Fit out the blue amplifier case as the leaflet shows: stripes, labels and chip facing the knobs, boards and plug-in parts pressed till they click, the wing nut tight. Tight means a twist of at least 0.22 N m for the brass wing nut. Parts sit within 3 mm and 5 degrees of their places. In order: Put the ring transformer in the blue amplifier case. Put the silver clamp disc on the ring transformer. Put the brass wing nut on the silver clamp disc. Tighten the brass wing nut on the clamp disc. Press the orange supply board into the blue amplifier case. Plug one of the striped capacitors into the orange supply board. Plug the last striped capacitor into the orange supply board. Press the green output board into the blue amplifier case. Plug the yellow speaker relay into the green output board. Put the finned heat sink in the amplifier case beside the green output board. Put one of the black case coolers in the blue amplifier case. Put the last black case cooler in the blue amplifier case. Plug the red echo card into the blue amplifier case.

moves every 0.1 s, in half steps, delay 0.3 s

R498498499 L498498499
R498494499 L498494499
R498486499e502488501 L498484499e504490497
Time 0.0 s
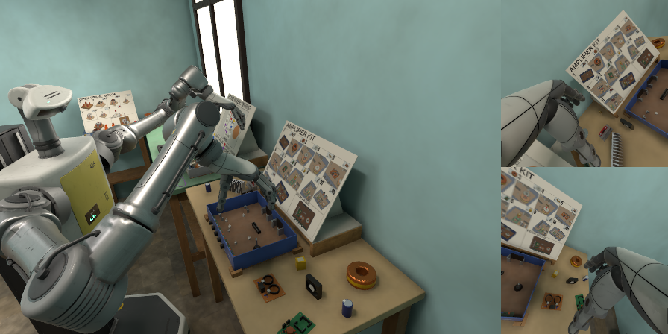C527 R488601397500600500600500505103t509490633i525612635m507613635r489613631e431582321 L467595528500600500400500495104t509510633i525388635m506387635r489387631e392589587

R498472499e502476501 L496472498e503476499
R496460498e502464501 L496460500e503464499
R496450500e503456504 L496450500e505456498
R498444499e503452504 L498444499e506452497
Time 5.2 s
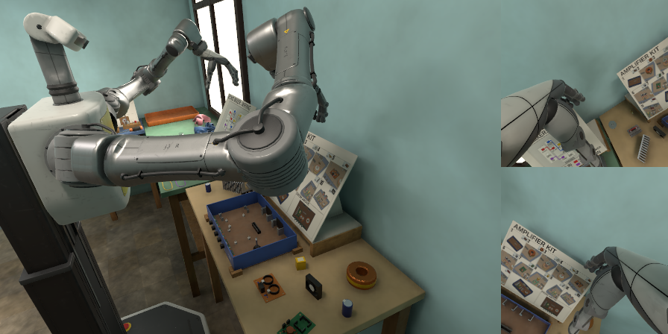C527 R526565443491599509590504543103t509490633i525612635m506613635r489613631e503546346 L464556551500600500408500461104t509510633i525388635m506387635r489387631e374550581

R424490564562506566500e495570488
R412462551567512583500e488574476
R411434532568518599500e483574473
R425406510567522614500e476574465
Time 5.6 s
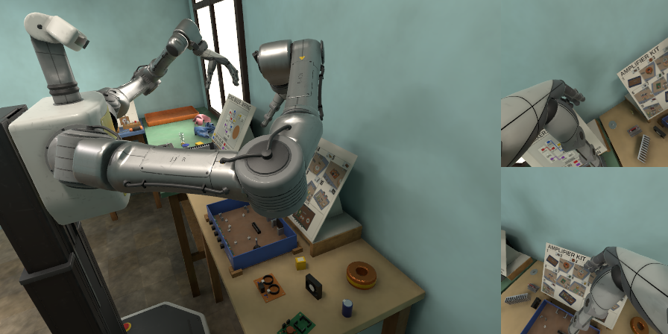C527 R514568459460582540586518549103t509490633i525612635m506613635r489613631e503556346 L464556551500600500408500461104t509510633i525388635m506387635r489387631e374550581

R452392488563524630500e469576456
R488386467558524643500e463576454
R530394448554524655500e459574454
R570420431549522665500e453572451
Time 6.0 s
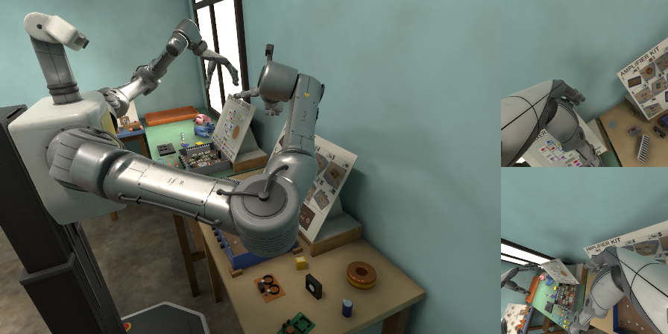C527 R496550466433512573567551554103t509490633i525612635m506613635r489613631e500570340 L464556551500600500408500461104t509510633i525388635m506387635r489387631e374550581

R604458417545520673500e447572450
R626508410543520676500e442570452
R634562408541520680500
R622616408539522681500
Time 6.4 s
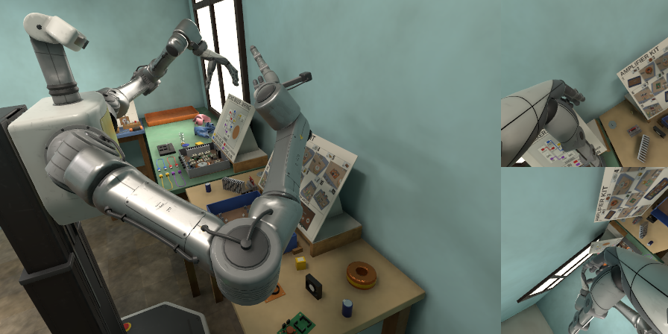C527 R507528455485430570503570571103t509490633i525612635m506613635r489613631e491582329 L464556551500600500408500461104t509510633i525388635m506387635r489387631e374550581

R596660410535524674500
R567684411531528665500e437538456
R541688409525534651500e442524456
R517676403515538634500e449504455
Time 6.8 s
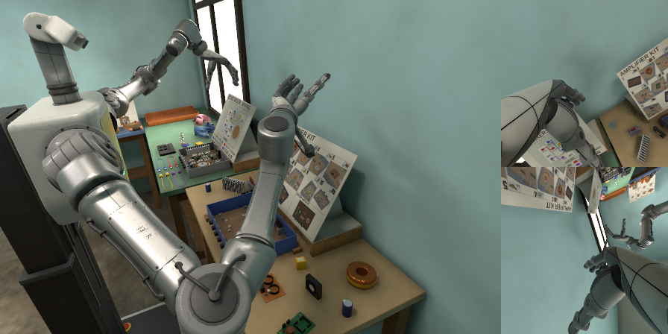C527 R538545435579460546455512589103t509490633i525612635m506613635r489613631e479593318 L464556551500600500408500461104t509510633i525388635m506387635r489387631e374550581

R501654399509540617500e455488456
R484634401504538604500e462478460
R467614408500536590500e466474462
R453594417498534582500e474472468
